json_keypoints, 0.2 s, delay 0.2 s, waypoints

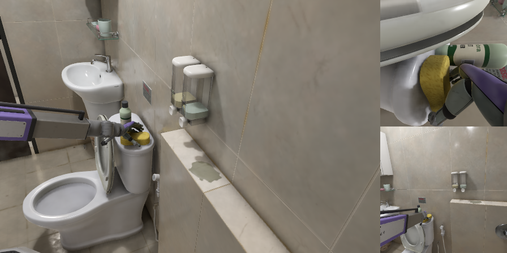R 735 -401 763, 35 -65 -68, 91 41 8, 88, tips 15 -4 122, 21 99 120, 4 99 123, -12 100 120, -28 98 100. Camera -317 -949 1613, 81 21 -54, 30 -95 8
{"arm": {"points": [693.6, -323.1, 844.6, 686.1, -423.0, 759.2, 784.4, -378.9, 767.5], "thumb": [14.8, -3.9, 122.0], "index": [20.7, 99.2, 120.4], "middle": [4.0, 99.1, 122.9], "ring": [-12.5, 99.6, 119.6], "little": [-28.3, 97.8, 100.4]}}

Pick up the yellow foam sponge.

{"arm": {"points": [694.4, -323.4, 844.6, 687.8, -422.5, 759.4, 782.9, -380.8, 767.2], "thumb": [14.8, -0.9, 122.0], "index": [20.8, 96.2, 121.4], "middle": [4.0, 96.1, 122.9], "ring": [-12.5, 96.6, 119.6], "little": [-28.4, 98.5, 100.4]}}
